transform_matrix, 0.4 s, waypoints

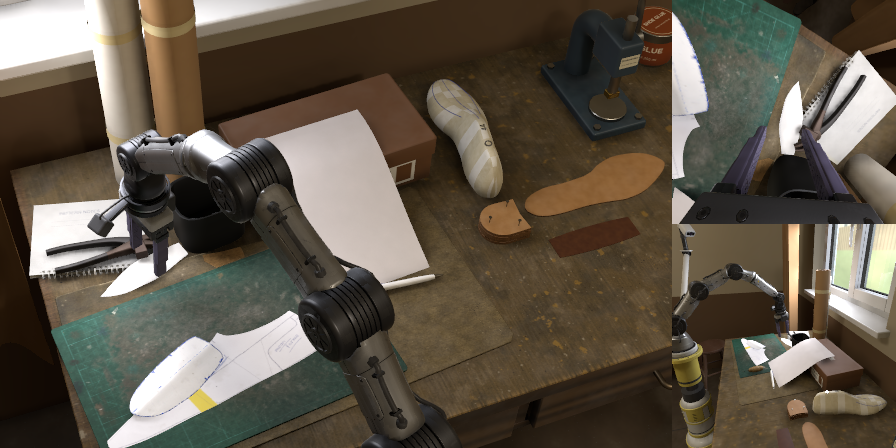R 544 184 833, 12 5 -99, 93 34 13, 51. Camera -555 336 2148, 61 -25 -75, -36 -93 3
matrix: -0.346 0.930 0.122 0.544 0.938 0.343 0.047 0.184 0.002 0.131 -0.991 0.833; gripper: 0.051

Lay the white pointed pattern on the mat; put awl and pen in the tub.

matrix: -0.318 0.939 0.134 0.556 0.948 0.315 0.042 0.199 -0.003 0.140 -0.990 0.811
